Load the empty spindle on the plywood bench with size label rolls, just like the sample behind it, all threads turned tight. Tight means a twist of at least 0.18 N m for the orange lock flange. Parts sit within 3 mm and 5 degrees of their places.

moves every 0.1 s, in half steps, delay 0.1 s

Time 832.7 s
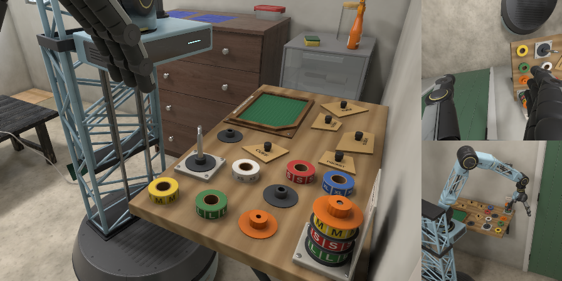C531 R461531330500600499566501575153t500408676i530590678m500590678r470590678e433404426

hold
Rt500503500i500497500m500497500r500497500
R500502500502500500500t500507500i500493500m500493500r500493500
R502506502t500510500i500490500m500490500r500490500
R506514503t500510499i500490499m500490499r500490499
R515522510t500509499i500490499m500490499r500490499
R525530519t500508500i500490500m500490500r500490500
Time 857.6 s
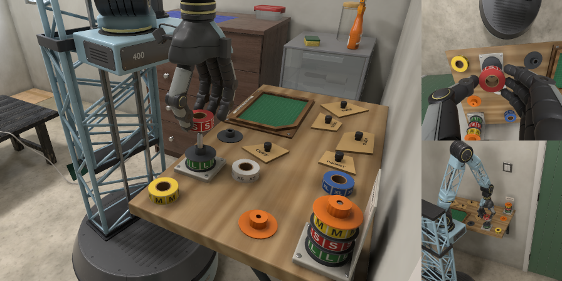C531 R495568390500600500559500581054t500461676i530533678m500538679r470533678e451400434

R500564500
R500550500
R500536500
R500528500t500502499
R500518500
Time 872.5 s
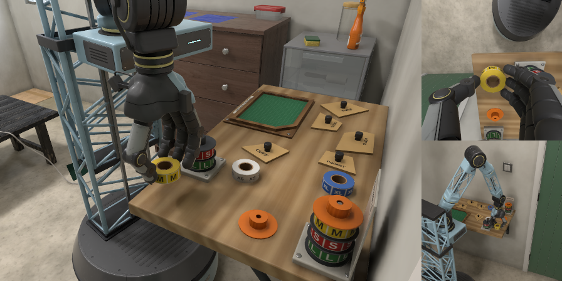C531 R480579369500600500555500584053t500463676i530533678m500539679r470533678e449409416

R549426562500506500500t500501500m500495499
R552438570502506500500t500501500i500502500r500502500
R549460566
R544482557502502500500t500502499m500494499
R527506537t500503499i500499500r500499500
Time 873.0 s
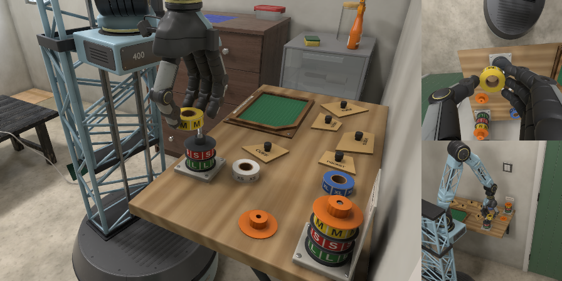C531 R491561385500600499559501581054t500462676i530535678m500538678r470535678e450398439

R515516518t500504499m500494499
R505516505t500505499i500498500m500494499r500498500
hold
R500502500
hold
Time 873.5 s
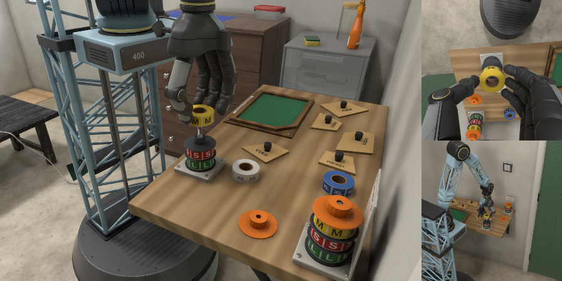C531 R495563390500600500559500581053t500462676i530533678m500538678r470533678e452399439

Rt500504500
Rt500503500i500501500m500495500r500501500
hold
Rm500495499
Rt500502500i500501500m500496499r500501500
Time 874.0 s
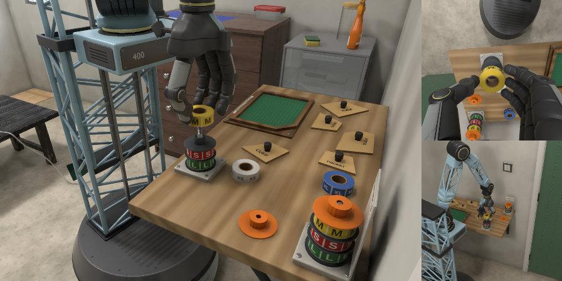C531 R495563390500600500559500581053t500462676i530533678m500538679r470533678e452399439

R500502500
R500504500i500501500r500501500
R500510500
R500518500m500495499
R500532500t500503499
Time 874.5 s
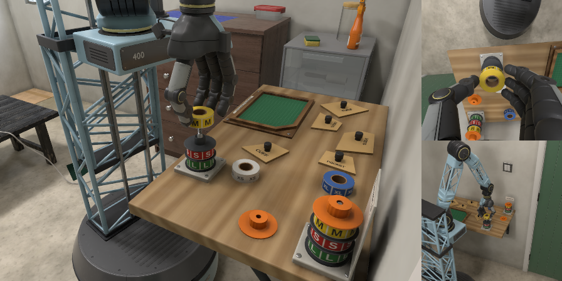C531 R495564390500600500559500581054t500461676i530534678m500538678r470534678e453399438

R498542500
R500540500
R500532502t500504499i500499500m500495499r500499500
R500524500
R500522500m500494499
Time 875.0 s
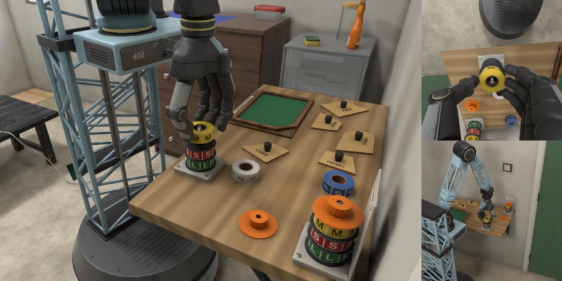C531 R495573390500600500559500581053t500462676i530535678m500538678r470535678e456403429

R500514500
R498506500m500495499
R500502500
R500502500
hold
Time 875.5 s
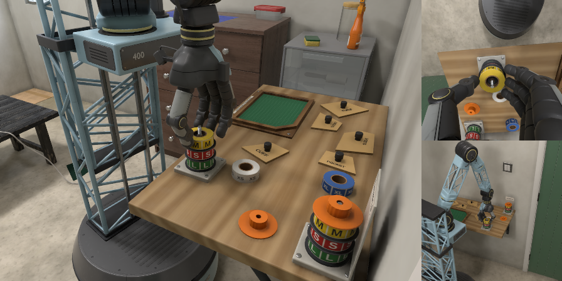C531 R495577390500600500559500581053t500462676i530534678m500538678r470534678e458404426

hold
R500500500t500502500m500498500
Rt500501500m500499500
R500498500t500499500i500501500m500501500r500501500
R500496500t500499500
R500494500t500498500i500502500m500501500r500502500
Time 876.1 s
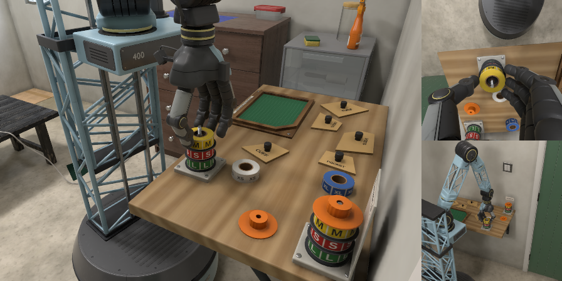C531 R495576390500600500559500581055t500461676i530534678m500539678r470534678e458404426

R502488498i500502500m500501500r500502500
R507472489t500495500i500506500m500505500r500506500
R517458474t500494500i500508500m500506500r500508500
R535466443i500507500m500504500r500507500
R553486416m500501500
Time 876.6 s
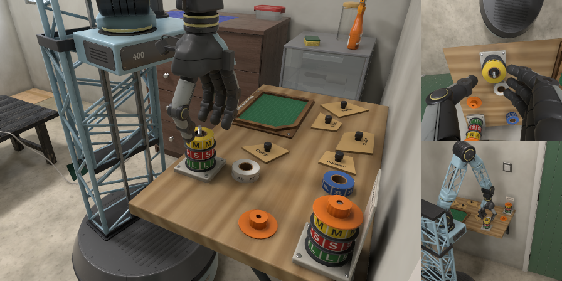C531 R497570386500600500559500581064t500457676i530541678m500544678r470541678e456402430

R561508401t500498500
R561520401
R560528405i500501500r500501500
R560536405
R555542414
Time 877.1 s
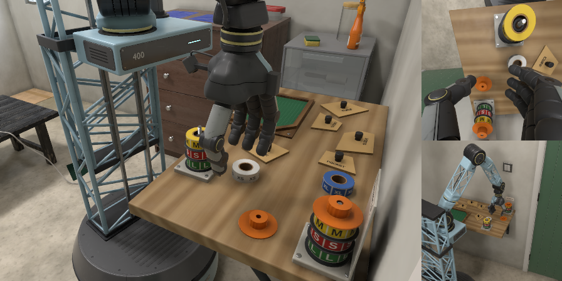C531 R513573362500600501559500581067t500454676i530543678m500544678r470543678e462412413

R545544427
R530540452
R517532474
R507520491
R502510498
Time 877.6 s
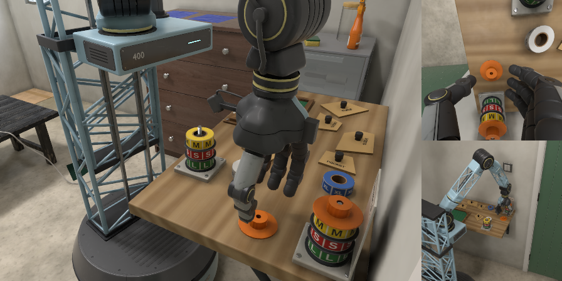C531 R522583348500600501559500581067t500454676i530544678m500544678r470544678e469424398

hold
hold
hold
R498504502t500504500i500497500m500496500r500497500
R498510502t500507500i500493500m500493500r500493500
R496526501t500510500i500490500m500490500r500490500
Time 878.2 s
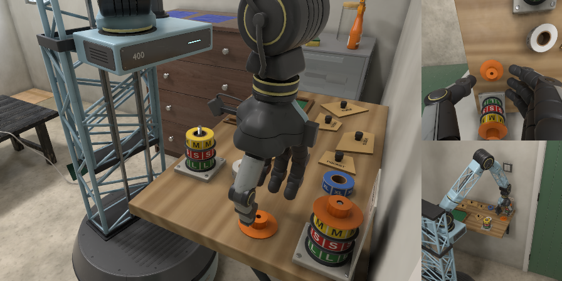C531 R522584348500600500559500581066t500455676i530543678m500544678r470543678e470425398

R496540501t500503500i500499500m500499500r500499500
R498542500t500504499i500498500m500498499r500498500
R500532500t500502500i500499500m500498500r500499500
R500516500t500505500i500495500m500495500r500495500
R500508500m500495500
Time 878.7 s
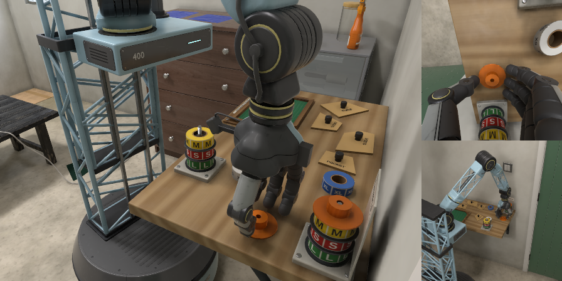C531 R521592348500600500559500581052t500462676i530537678m500537678r470537678e472429394

Ri500495500m500496500r500495500
Rt500504499i500498500r500498500
Rt500501500
Rt500502500i500499500m500499500r500499500
Rm500498500
Rt500504500i500495500m500495500r500495500
Rt500504500i500492500m500495500r500492500
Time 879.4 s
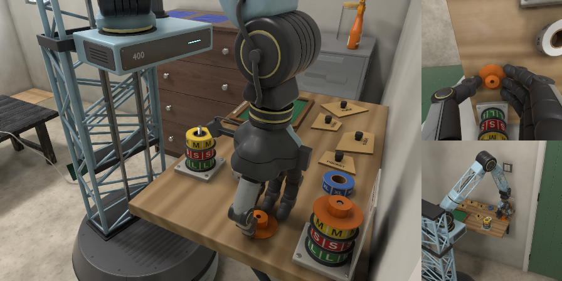C531 R521593348500600500559500581040t500468676i530531678m500530678r470531678e473430393

Rt500504500i500496500m500495500r500496500
Rt500504500i500495500m500495500r500495500
R500500502500498500500t500504500i500496500m500495500r500496500
Rt500501500i500501500m500499500r500501500
R500500500t500503499i500500499m500498499r500500499
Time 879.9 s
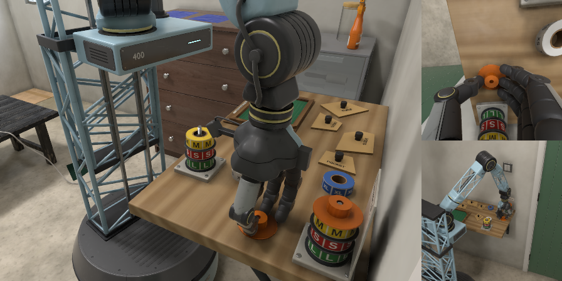C531 R522593348500600500559500581029t500472676i530524678m500525678r470524678e473430393

Rt500508497i500498499m500496498r500498499
R500498500t500511497i500495499m500494498r500495499
R500492502
R499474504m500491498
R493456511i500497500m500488497r500497500
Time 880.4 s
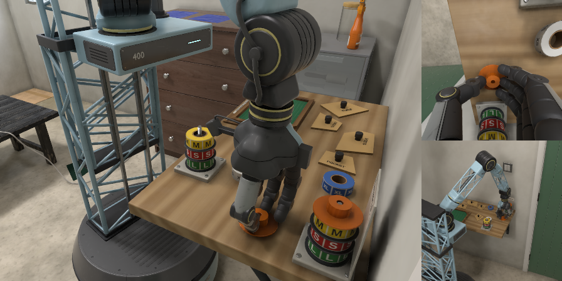C531 R521592348500600500558500581027t500477675i530520677m500527678r470520677e472429393

R480438531
R467430553
R455430571m500489497
R452436579t500505499m500490498
R448442582i500501500m500491498r500501500
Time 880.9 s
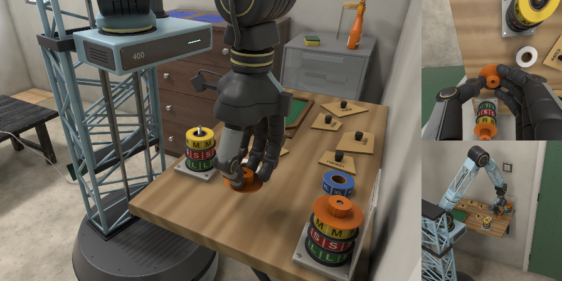C531 R514576360500600499558500581027t500477675i530518677m500527679r470518677e465417406

R447448584502502500500t500504499
R447454588t500504499m500492498
R447460588t500503499i500501500r500501500
R450472579
R459484568i500501501m500491498r500501501
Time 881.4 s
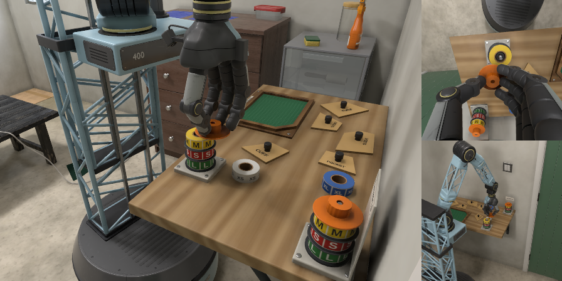C531 R500564382501600499559500581028t500476675i530519677m500526679r470519677e454402430

R472500544
R485512524
R495514507
R498508502
R500502500t500503499m500493498
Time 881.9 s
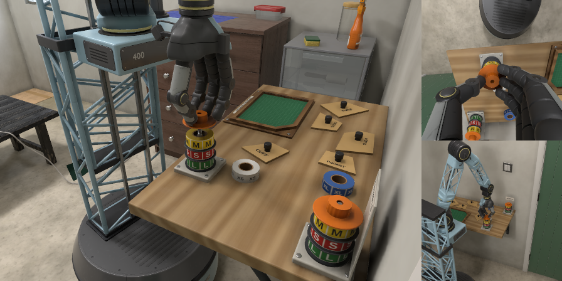C531 R495565390500600500559500581028t500475675i530520678m500526679r470520678e452399437

hold
Ri500501500r500501500
Rm500492498
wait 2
Rt500504499i500499499r500499499
R500502502t500505499
R500506502
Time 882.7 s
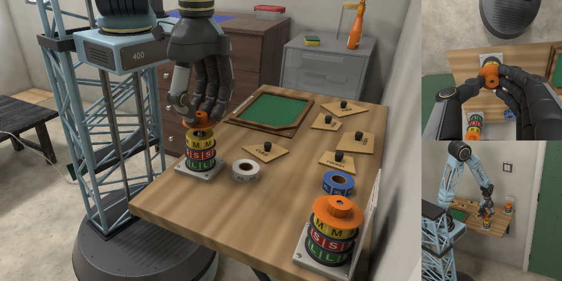C531 R495565390500600500559500581028t500475676i530520678m500525679r470520678e452399437

R502510500m500492498
R502512500m500491497
R500512500
R500510500
R500506500
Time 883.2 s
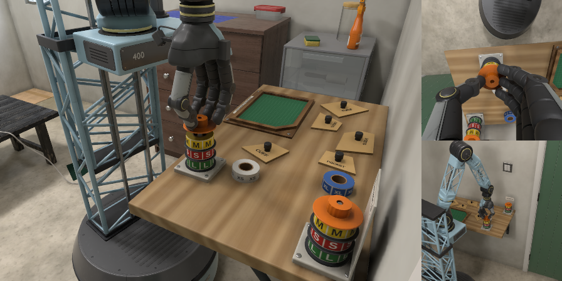C531 R495568390500600500559500581027t500475676i530519677m500525679r470519677e453400434

hold
hold
R500500500
hold
R500500500500494500500
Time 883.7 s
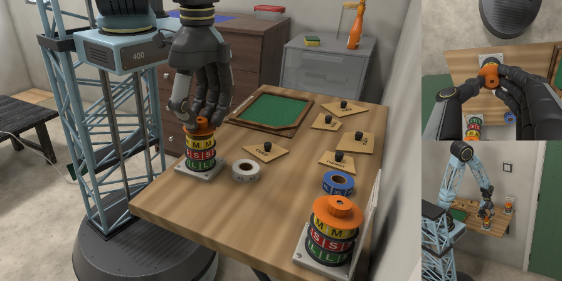C531 R495568390500600500559500581027t500474676i530519677m500525679r470519677e453401434

R500502500500464500500
R500502500500430500500
R502504500500410500500
R502504500500406500500
R502504500500408500500
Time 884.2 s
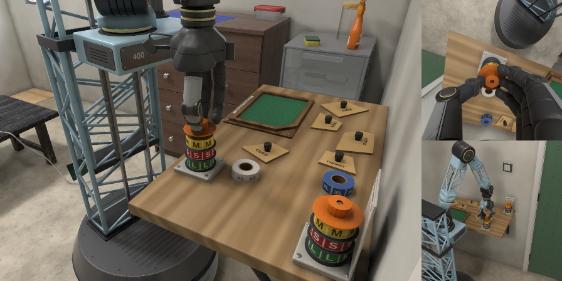C531 R495569390500600500512500599027t500474676i530519677m500525679r470519677e451401431

R500502500500408498500
R500502502502408498500
R500504500502412500500e479508481
R502504500500430500500
R502502502500450500500
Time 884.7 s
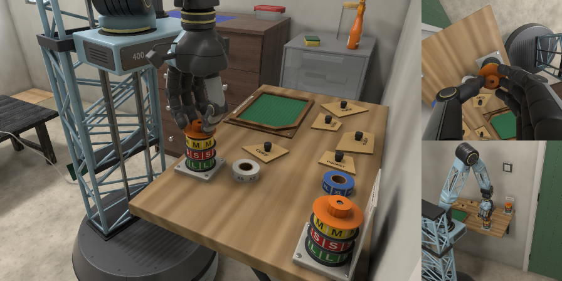C531 R495570390500600500437500577027t500474676i530519677m500525679r470519677e445403426

R500500502500462498500
R500500500500464498500e480506487
R500500502500466500500t500503499i500501500m500494498r500501500e466512474
R500502500500478500500t500502500i500502501r500502501e466514472
R499504496500494500500
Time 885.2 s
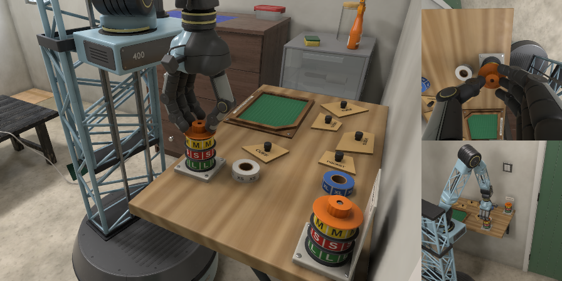C531 R496570391500600500414500552027t500475676i530520677m500525678r470520677e440405422

R500502498500524500500
R502502498500554500500t500503499m500493499
R500502498500582500500i500499500r500499500
R500502498500600500500
R500502498500608502500t500503499
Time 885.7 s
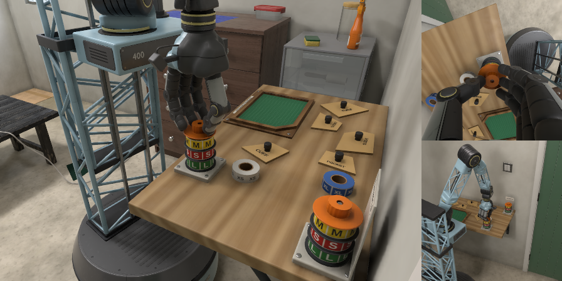C531 R496571390500600500442500581027t500475676i530521678m500525679r470521678e441405422

R498502498500610502500m500494498
R498502498498608502500
R496500501498608500500
R496500501500606500500
R496502501500604500500
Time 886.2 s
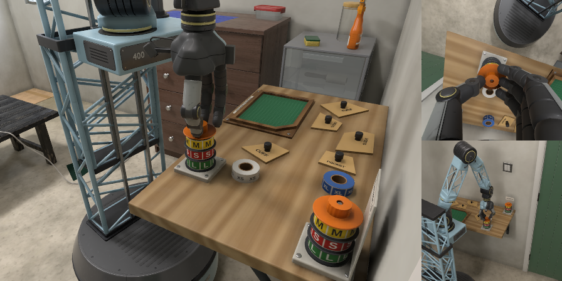C531 R495571390500600500534500594027t500474676i530520678m500525678r470520678e450402429

R496502503500604502500
R496500503500606502500m500493499
R499500504500606502500t500504499
R499500504500604502500
R499500504500604502500
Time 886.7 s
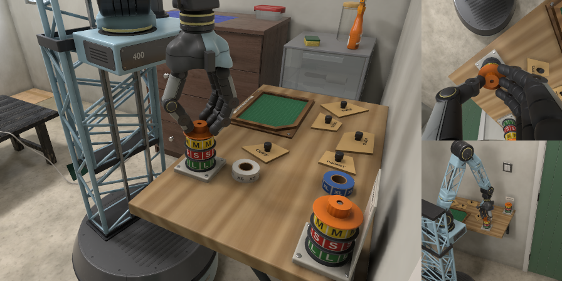C531 R495571390500600500596500529027t500474676i530520678m500524679r470520678e457401433

R499500504500604500500
R499500506500604500500t500503499m500495498
R499500506500604502500
R501500506500602502500
R501500504500600502500m500493498
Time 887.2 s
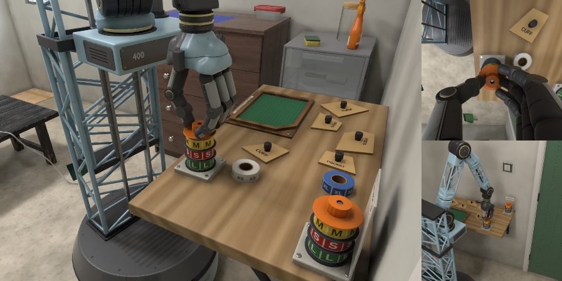C531 R495571390500600500581500441028t500475676i530520678m500525678r470520678e463401437

R501500504500600500500t500503499
R503500504500600500500
R503500504500600502500t500504499m500492498
R502500502500600502500
R502500502498602502500m500493498
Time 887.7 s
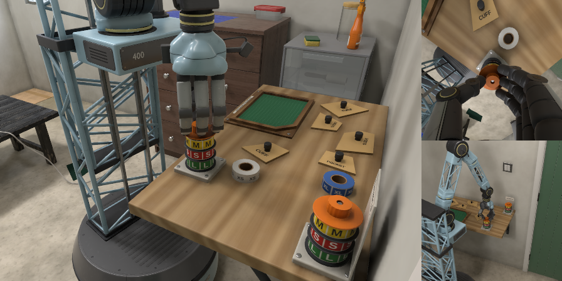C531 R495571391500600500505500400028t500475676i530520678m500526678r470520678e469401440

R502500502498604500500t500503499
R502500502500604500500
R502500502500604500500e520504513
R502500502500604502500m500492498
R502498502500606502500
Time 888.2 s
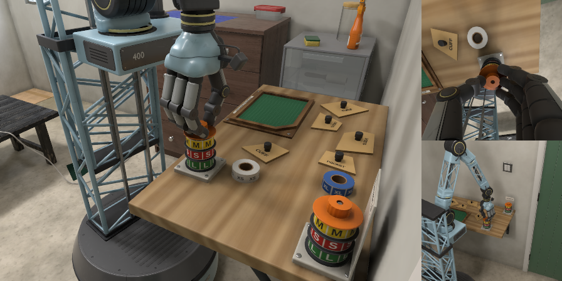C531 R495571391500600500424500435028t500476676i530520678m500526679r470520678e475401444

R502500500500606500500
R502500500498604500500
R502498500498604500500t500502500
R502498500500604500500
R502500500500604500500
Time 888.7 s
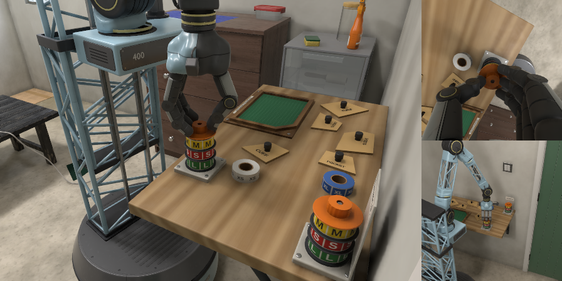C531 R495571390500600500403500523028t500476676i530520678m500526679r470520678e482403448

R502500500500606500500m500493498
R502498500500606502500t500501499i500501500r500501500
R502498500500594502500
R502500500500574500500
R500500498500544500500t500502499m500493498
